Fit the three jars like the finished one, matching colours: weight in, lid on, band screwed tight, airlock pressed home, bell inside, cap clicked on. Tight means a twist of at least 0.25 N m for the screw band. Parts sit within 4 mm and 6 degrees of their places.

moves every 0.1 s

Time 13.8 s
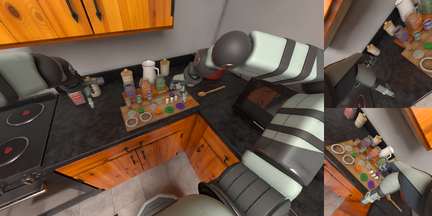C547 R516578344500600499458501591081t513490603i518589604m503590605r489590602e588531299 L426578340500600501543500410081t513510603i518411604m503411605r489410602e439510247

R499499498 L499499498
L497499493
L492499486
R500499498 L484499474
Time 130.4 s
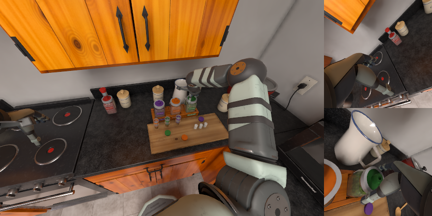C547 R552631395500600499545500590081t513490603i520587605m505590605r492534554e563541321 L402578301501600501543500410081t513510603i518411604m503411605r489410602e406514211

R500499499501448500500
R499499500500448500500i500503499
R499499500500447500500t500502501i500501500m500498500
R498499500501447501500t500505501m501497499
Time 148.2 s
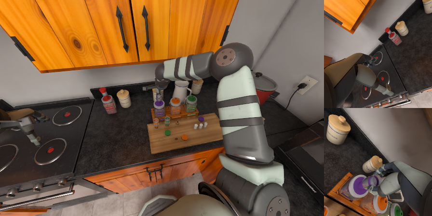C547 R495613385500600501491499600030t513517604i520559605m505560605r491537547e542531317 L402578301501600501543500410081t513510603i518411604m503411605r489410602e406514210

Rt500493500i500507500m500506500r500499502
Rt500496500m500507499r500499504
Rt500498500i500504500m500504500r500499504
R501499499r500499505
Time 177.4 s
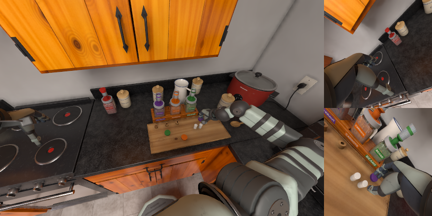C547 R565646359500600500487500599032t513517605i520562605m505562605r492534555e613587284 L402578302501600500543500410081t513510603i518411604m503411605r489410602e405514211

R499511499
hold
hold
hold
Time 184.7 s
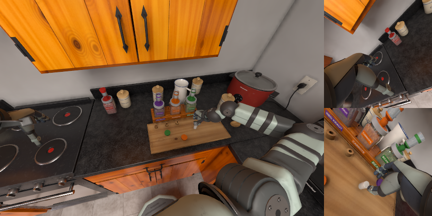C547 R556648359500600500488500599032t512517604i520562605m505562605r492534556e610579292 L402578302501600500543500410081t513510603i518411604m503411605r489410602e405514211

hold
hold
hold
hold
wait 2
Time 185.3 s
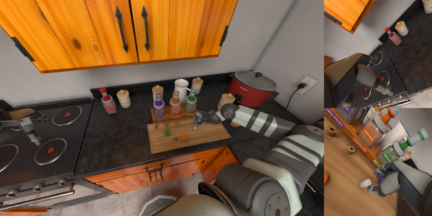C547 R557649358500600500488500599032t512517604i520562605m505562605r492534556e611580291 L402578301501600500543500410081t513510603i518411604m503411605r489410602e405514211

hold
hold
R500507499t500503500i500497500m500497500
R500514499t500505500i500495500m500495500
R500515499t500505500
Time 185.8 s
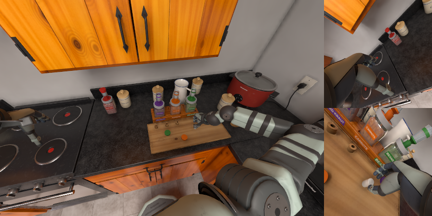C547 R557654358500600500488500599026t513520604i520558605m505559605r492534556e610579292 L402578302501600500543500410081t513510603i518411604m503411605r489410602e406514211

R499512499t500505500i500495500m500495500
R499508499t500504500i500495500m500495500
R500504499t500504500i500495500m500495500
Rt500504500i500495500m500495500
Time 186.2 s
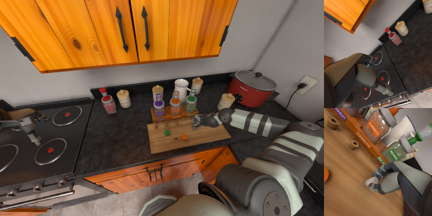C547 R557657358500600500488500599016t513524605i520553605m505553605r492534556e610578293 L402578301501600500543500410081t513510603i518411604m503411605r489410602e406514211

Rt500502500i500495500m500497500
R499499498t500499500i499494500m500501500
Rt500504499i499498499m500498499
Rt501510497i499498498m500496498r500500498
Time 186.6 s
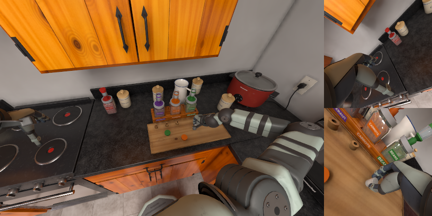C547 R557657358500600500488500599015t512523605i520550606m505552605r492534556e610578293 L402578301501600500543500410081t513510603i518411604m503411605r489410602e406514211

Rt501511497
R499495500t501507498i500499499m500497499r500500497
R496489500i499497500
R489481503t500507498m500496498r500500498
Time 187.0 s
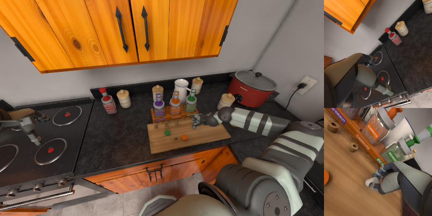C547 R555654359500600500488500599014t513525604i520551605m505553605r492534553e609578294 L402578301501600500543500410081t513510603i518411604m503411605r489410602e405514211

R479472508t500508498i499496499m500495498r500500498
R472466511r500500498
R469464511r500500498
R468464511500501499500r500500498
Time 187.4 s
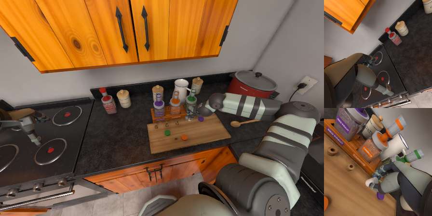C547 R543639364500600500488500599013t513525604i520551605m506552605r492534550e602566304 L402578301501600500543500410081t513510603i518411604m503411605r489410602e406514211

R468464511t501509498r500500498
R469463511r500501498e470472520
R469463512
R469464512500501501500r500501499
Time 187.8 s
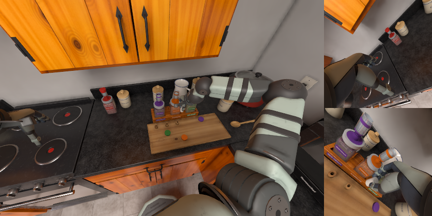C547 R529624370500600500489500599013t513526604i520551605m506552605r492535548e589553313 L402578301501600500543500410081t513510603i518411604m503411605r489410602e406514211

R469464512m499495498r500501499
R468464512t500510497
R468464512i500496499r500501499
R469464512500501500500m500494498
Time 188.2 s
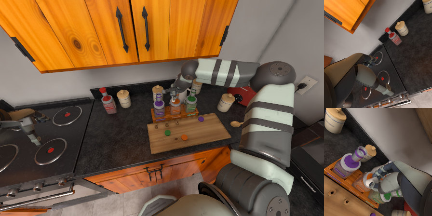C547 R515608376500600500490500599013t513526604i520551605m505553605r492536547e574542317 L402578301501600500543500410081t513510603i518411604m503411605r489410602e406514211

R469465512
R466472513
R463486514t501510497
R467497513
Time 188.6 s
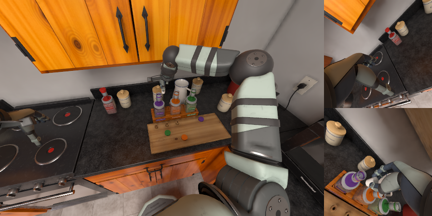C547 R500599383500600500490500600013t513526604i520551605m505553605r492536547e557535319 L402578301501600501543500410081t513510603i518411604m503411605r489410602e406514211

R477504509
R488504505
R497502501
Re498505503
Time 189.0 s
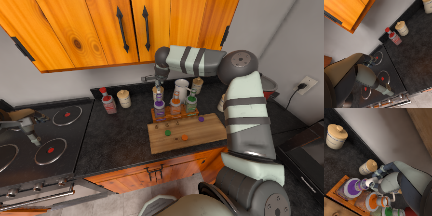C547 R495600385500600500490500600013t513526604i521551605m505553605r492536547e550536320 L402578301501600500543500410081t513510603i518411604m503411605r489410602e406514211

hold
hold
hold
hold
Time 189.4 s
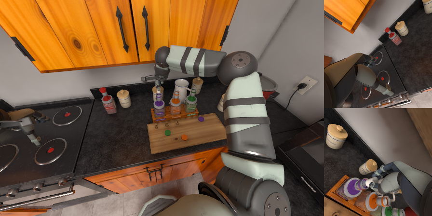C547 R495600385500600500490500600013t513526604i521551605m505553605r492536547e550537321 L402578301501600500543500410081t513510603i518411604m503411605r489410602e406514211

hold
R502499499
hold
hold
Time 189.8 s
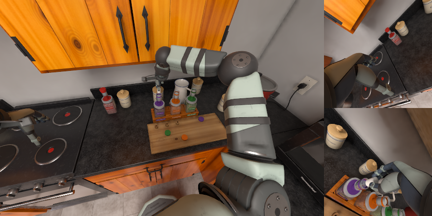C547 R495600385500600500490500600013t513526604i521551605m505553605r492536547e550537321 L402578301501600500543500410081t513510603i518411604m503411605r489410602e406514211

hold
R500508498
R499515498t500507498m500495498
R499517498t500503499i500499499m500498499
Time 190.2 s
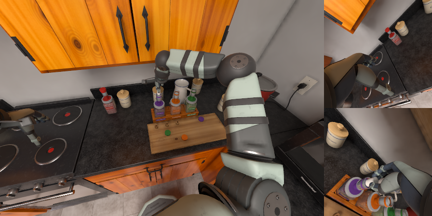C547 R495604385500600500490500600013t513526604i521551605m505553605r492536547e550538322 L402578301501600501543500410081t513510603i518411604m503411605r489410602e406514211

R500515498t500499500i500501500m500501500
R501509499
Rt500499500i500501500m500501500
Ri500501500m500501500
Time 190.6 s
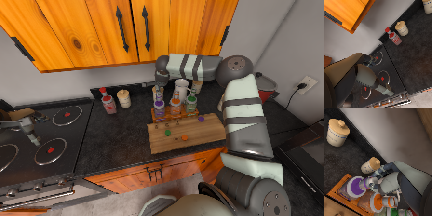C547 R495608385500600500490500600016t512524604i521552605m505554606r492536547e550540323 L402578301501600500543500410081t513510603i518411604m503411605r489410602e406514211

Rt500497500i500503500m500503500
Rt500497500i500504500m500504500
Ri500504500m500503500r500499501
Rt500499500i500503500r500499504
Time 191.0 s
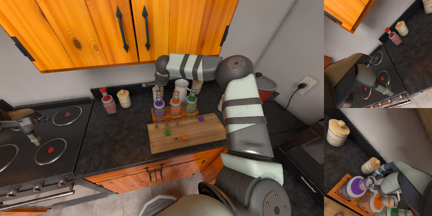C547 R495608385500600500490500600023t512521604i521556605m505558606r492535547e550540323 L402578301501600501543500410081t513510603i518411604m503411605r489410602e406514211

Rr500498505
Ri499501500r500498505
Rr500499505
hold
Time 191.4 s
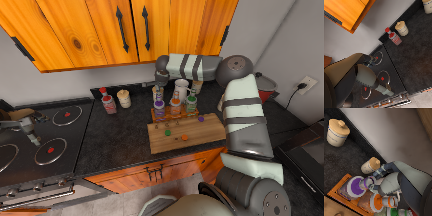C547 R495608385500600500490500600024t512521604i520557605m505558606r492533554e550540323 L402578301501600500543500410081t513510603i518411604m503411605r489410602e406514211

hold
hold
hold
hold
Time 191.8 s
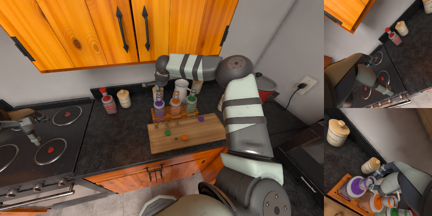C547 R495608385500600500490500600024t512521604i520557605m505558606r492533555e550540323 L402578301501600500543500410081t513510603i518411604m503411605r489410602e406514211

hold
hold
hold
hold
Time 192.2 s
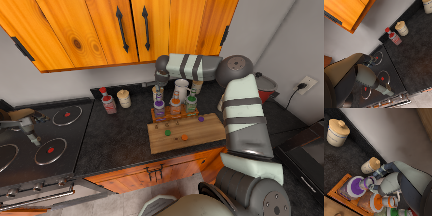C547 R495608385500600500490500600024t512521604i520557605m505558606r492533555e550540323 L402578301501600500543500410081t513510603i518411604m503411605r489410602e406514211

hold
hold
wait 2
R501491497t500497500i500503500m500503500
R503484493
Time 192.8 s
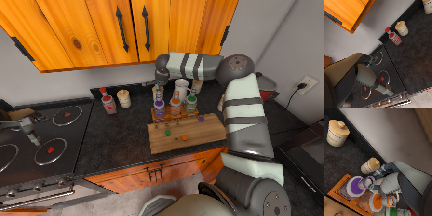C547 R495606384500600500490500600026t512520604i520558605m505559606r492533555e551539322 L402578301501600500543500410081t513510603i518411604m503411605r489410602e406514211

R509484478500497500500
R515490463500494500500
R519504457500492500500t500496500i500504500m500504500
R518520459500491500500t500493500i500507500m500507500e533510497
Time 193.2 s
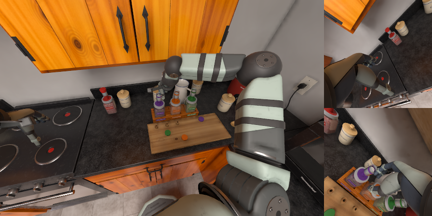C547 R501605370500600501481499598033t512517604i520562605m505562606r492533555e562536319 L402578301501600501543500410081t513510603i518411604m503411605r489410602e406514211

R513535469500491500500t500490500i500510500m500510500e525519503
R509544477500490500500t500491500i500508500e519523506
R507548480499490499500e515525507
R508549480499490500500
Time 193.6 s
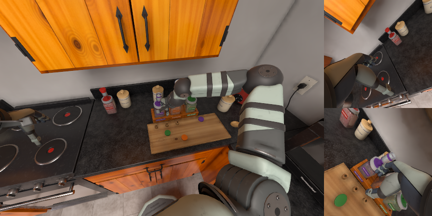C547 R505625359500600500466500594051t512508604i520571605m505571606r492533555e572546320 L402578301501600500543500410081t513510603i518411604m503411605r489410602e406514211

R508548480500491500500i500501500
R508547480500491500500
R508546481500491500500
R507543482500491501500
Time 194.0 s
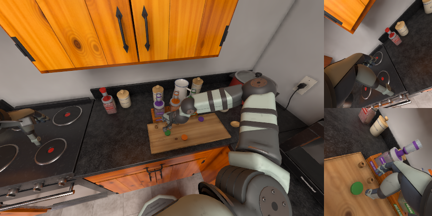C547 R508646351500600500454500589052t512507604i520571605m505571606r492533555e577557322 L402578301501600501543500410081t513510603i518411604m503411605r489410602e406514211

R505533487500494501500
R503521492500497500500
R501510496
hold
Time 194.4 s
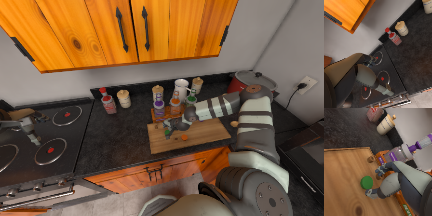C547 R509654348500600500450500586052t512507604i520571605m505571606r492533555e579564322 L402578301501600500543500410081t513510603i518411604m503411605r489410602e406514211

hold
hold
R500507500t501502500i500498500m500498500
R500515500t501506500i500495500m500495500
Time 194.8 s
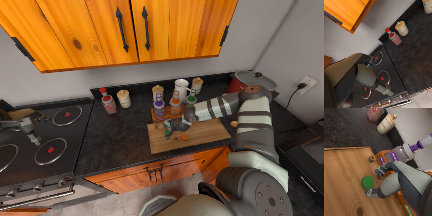C547 R509656348500600500450500587050t512507604i520571605m505570606r492533555e579565323 L402578301501600501543500410081t513510603i518411604m503411605r489410602e406514211

R500516499
R500513499t500505500i500495500m500495500
R500508499t500504500i500495500m500494500e500507500
R500504498t500504500i500495500m500494500
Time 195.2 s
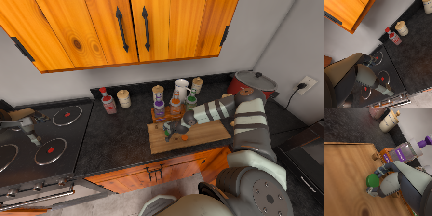C547 R509662348500600500450500586038t513513604i520564605m505564606r492533555e578568323 L402578301501600500543500410081t513510603i518411604m503411605r489410602e406514211

Rt500504500i500495500m500494500
Rt500499500i500495500m500499500
Rt499500500i500499500m500499499
Rt500506500i500499500m500497499
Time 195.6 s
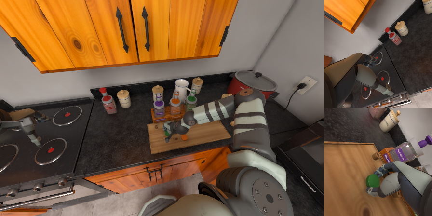C547 R509662348500600500450500586036t512512605i520561606m505562605r492533555e578569324 L402578301501600501543500410081t513510603i518411604m503411605r489410602e406514211

R500498500t501511499i500498500m500495499r500500498
R500491499t501508499i500498499m500496499
R501482499500502500500t501508499i499497499m500495499r500500497
R503469501500504500500i499496499
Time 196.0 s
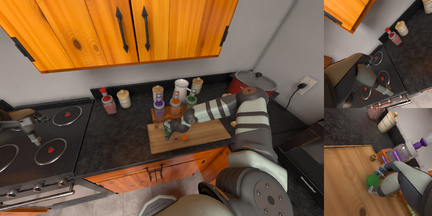C547 R510657348500600500451500587034t513515605i520562605m505561606r492534553e578567323 L402578301501600500543500410081t513510603i518411604m503411605r489410602e406514211

R505458505501506500500r500500498
R510455510500507500500t500509498r500500498
R515455515500507500500m500495498r500500498
R519458520500506500500t500510498i500496499m500494498r500500498e516488486
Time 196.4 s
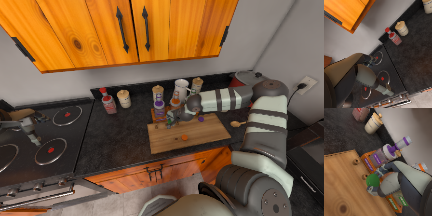C547 R514639353500600500459500591034t513515604i520561605m505561606r492534551e583557318 L402578301501600500543500410081t513510603i518411604m503411605r489410602e406514211

R522462524500506499500r500500498e516493487
R524464526500507499500i500495499r500501498
R524464526500507500500
R523464525500506500500
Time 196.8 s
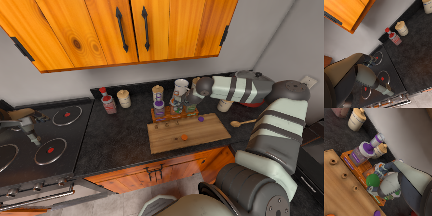C547 R525621366500600500470500595033t513515604i520561605m505561605r492534548e590553312 L402578301501600500543500410081t513510603i518411604m503411605r489410602e406514211

R523464525500506500500
R524465526500507500500t501511498r500501499
R525467528500507500500
R527473531501506499500
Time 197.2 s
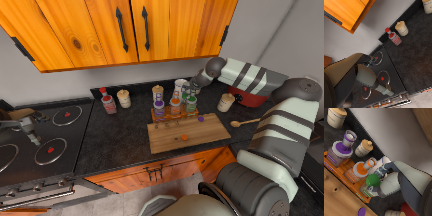C547 R536606378499600500480500598033t513515604i520561605m505561605r492535547e591550310 L402578301501600501543500410081t513510603i518411604m503411605r489410602e406514211

R529482532501506499500
R530492534500507500500
R529499533500506500500
R522503524500504500500
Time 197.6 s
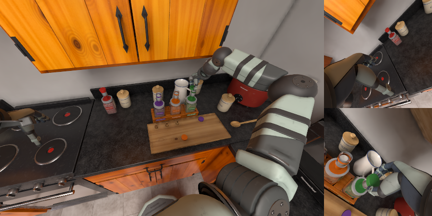C547 R549603393500600499488501599033t513515604i520561605m505561605r492535547e588548311 L402578301501600500543500410081t513510603i518411604m503411605r489410602e406514211

R514503514501503500500
R506501506
hold
hold
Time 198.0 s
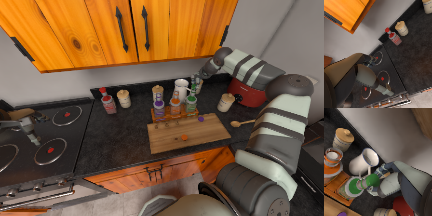C547 R552604396500600500490500600033t513515604i520561605m505561605r492535547e587549312 L402578301501600500543500410081t513510603i518411604m503411605r489410602e406514211

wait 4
R499499498
hold
hold
hold
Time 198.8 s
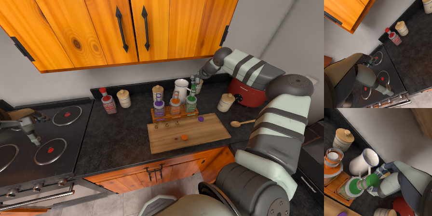C547 R552604396500600500490500600033t513515604i520561605m505561605r492535547e587549312 L402578301501600500543500410081t513510603i518411604m503411605r489410602e406514211

R500504498504500500500
R501508497508500501500
R502508497509500501500
R501506497508500501500
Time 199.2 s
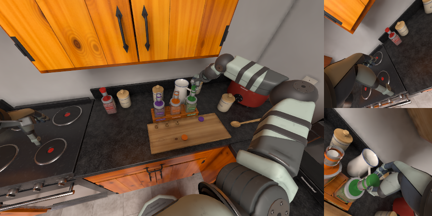C547 R552607396499600509490491599033t513515604i520561605m505561605r492535547e592552310 L402578301501600500543500410081t513510603i518411604m503411605r489410602e406514211

R500504499
R499502501
R498502502496500499500
R498503501493500499500
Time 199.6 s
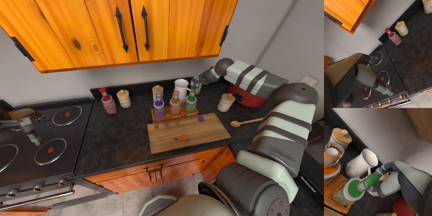C547 R552609397499599510490489599033t513515604i520561605m505561605r492535547e592553310 L402578301501600500543500410081t513510603i518411604m503411605r489410602e405514211

R499503500492500499500
R500503499492500499500
hold
R500500498
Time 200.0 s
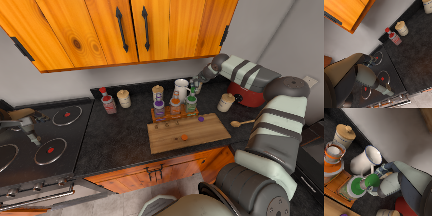C547 R552610396500600500490500600033t513515604i520561605m505561605r492535547e588551313 L402578301501600500543500410081t513510603i518411604m503411605r489410602e406514211

hold
hold
Rt501508499i499497500m500496499r500501500
Rt500503500i500499500m500499500r500501500
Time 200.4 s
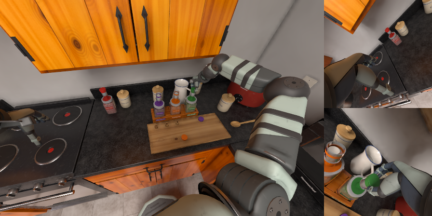C547 R552610396500600500490500600033t513515604i520561605m505561605r492535547e588551313 L402578301501600500543500410081t513510603i518411604m503411605r489410602e406514211

Rt500499500i500501500m500501500r500499500
Rr500499500
Rt500499500i500501500m500501500
Ri500501500m500501500
Rt500497500i500503500m500503500
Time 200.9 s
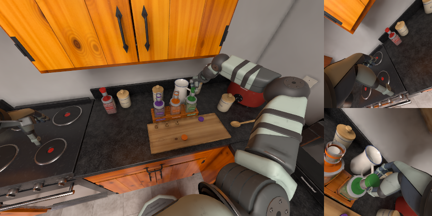C547 R552610396500600500490500600037t513513604i520562605m505562605r492535547e588551313 L402578301501600500543500410081t513510603i518411604m503411605r489410602e406514211

Rt500497500i500503500m500504500
Ri500504500m500504500r500500501
Rt500499500m500503500r500499504
R500498498r500500505
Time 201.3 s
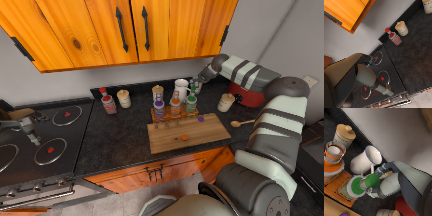C547 R552610396500600500490500600044t513510604i520566605m506567605r492535548e588551313 L402578301501600500543500410081t513510603i518411604m503411605r489410602e406514211

R500490498t500498500i500504500m500504500r500499505
R501483497r500499505e499497500
R505482492500495500500
R510486488500490500500r500500502
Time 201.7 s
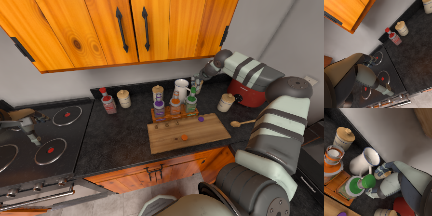C547 R553605395500600500487500599049t513509604i520570605m506570605r492533555e589551311 L402578301501600500543500410081t513510603i518411604m503411605r489410602e406514211

R512491486500486500500
R512496486500483500500
R511499487500481500500
R510500487500481500500
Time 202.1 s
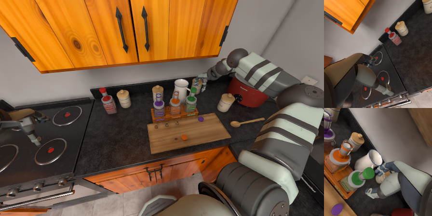C547 R558603390500600500463500593049t513508604i520570605m506571605r492534555e596554307 L402578301501600501543500410081t513510603i518411604m503411605r489410602e405514211

R510501487500482500500
R510503487500481500500t500499500i499501500m500501500
R510504487500481500500
R510506487500482500500
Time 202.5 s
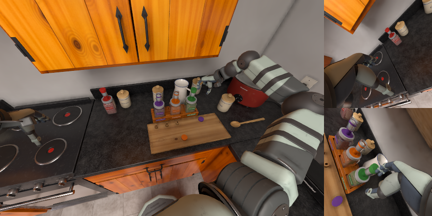C547 R562605385500600500438500579050t513508604i520571605m506571605r492534555e600557303 L402578301501600500543500410081t513510603i518411604m503411605r489410602e405514211

R509508488500482500500i500501500
R507509490500481500500
R506511491500481499500
R505512492501482499500
